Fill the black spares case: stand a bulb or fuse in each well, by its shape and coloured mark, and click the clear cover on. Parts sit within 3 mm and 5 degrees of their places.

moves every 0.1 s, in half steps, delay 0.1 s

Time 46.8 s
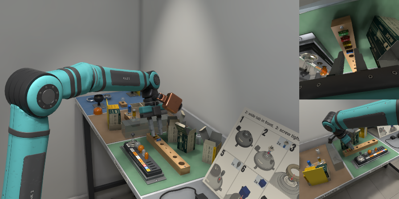C521 R510647522518591462590500543026

R500522497
hold
R500504497
hold
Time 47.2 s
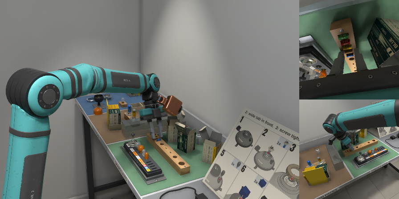C521 R510650522518591462590500543026

hold
hold
hold
R498496499500500500489
hold
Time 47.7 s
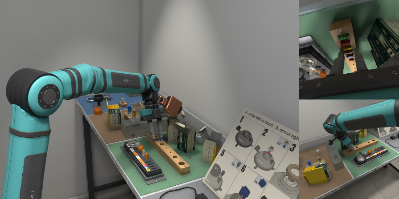C521 R510650522518591462590500543018

hold
hold
R500490497
R500478497
R497452490
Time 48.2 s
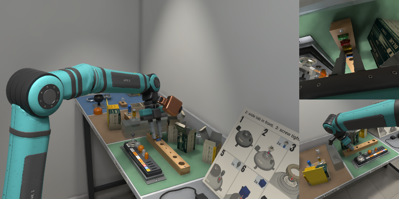C521 R510649522518590461590500543018

R495424481
R489406456
R482406420
R477424387
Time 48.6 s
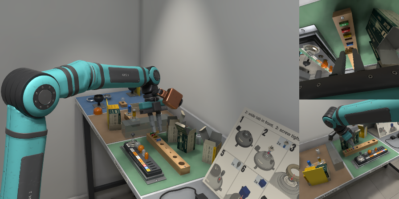C521 R509636515518591462590500543018

R473450364
R469476353
R470498348
R469524356
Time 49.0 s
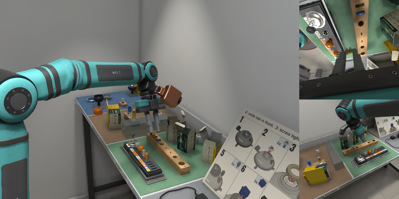C521 R505632496518591462590500543018

R472552368
R477572397
R485576432
R490562464
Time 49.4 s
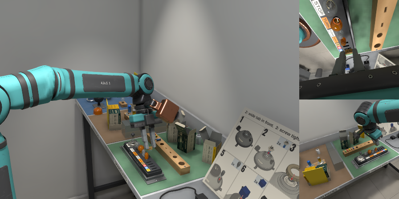C521 R502641478518591462590500543018

hold
R497516495
hold
hold
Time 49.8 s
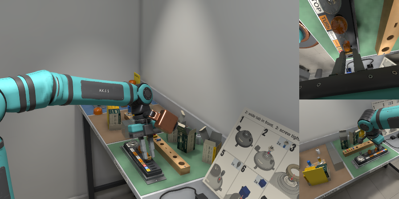C521 R501646477518591462590500543018

hold
R498510499
R500520497
R500520497
hold
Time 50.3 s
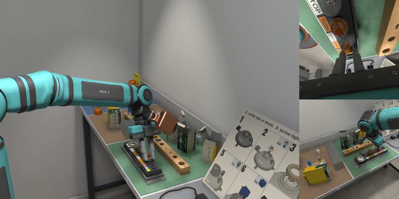C521 R501648477518590461590500543018

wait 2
R498498499
hold
R498498499500500500510
R498498499500500500508
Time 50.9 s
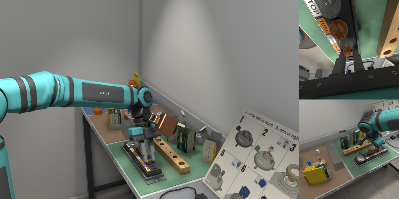C521 R501649477518591461590500543020

hold
hold
R498494499
R498478499
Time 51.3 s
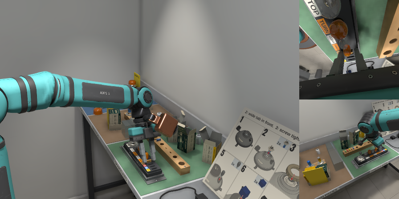C521 R501649477518590461590500543026

R499458504
R502434530
R504420559
R510432597
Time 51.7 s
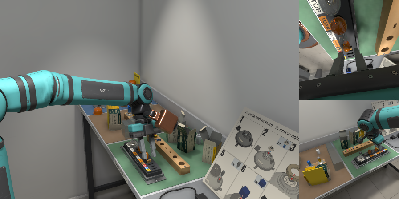C521 R502643479518591462590500543026

R513454622
R514480641
R516492648
R515498649
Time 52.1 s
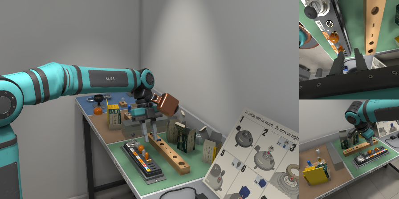C521 R504636500518590461590500543026

R513502648
R513522638
R512544624
R509560589
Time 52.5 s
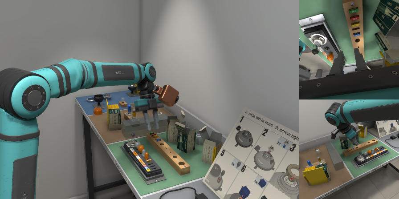C521 R506637520518590461590500543026

R505560552
R501542521
hold
hold
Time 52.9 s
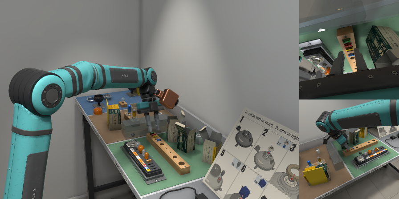C521 R507646529518590461590501543026

R498500499
hold
hold
R498510499
R498520499
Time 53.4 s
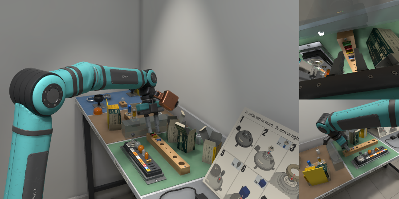C521 R507647529518590461590500543026

R498520499
hold
hold
hold
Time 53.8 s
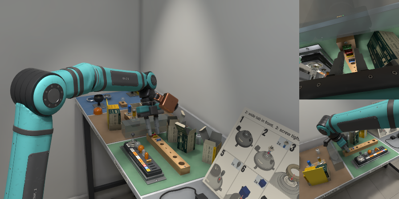C521 R507650529518590461590500543026

R500498497
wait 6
R498496496500500500488
hold
hold
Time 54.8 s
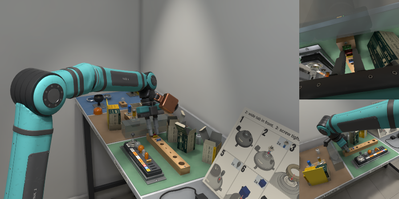C521 R507650529518590461590501543018

hold
R500492497
R500480497
R499460492
R498438480
R496426453
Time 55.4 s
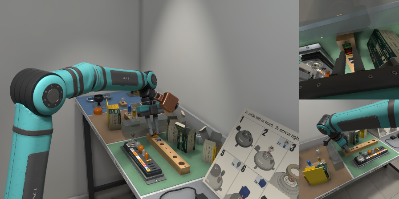C521 R507647529518590461590501543018

R492428420
R490442387
R489460369
R488476360
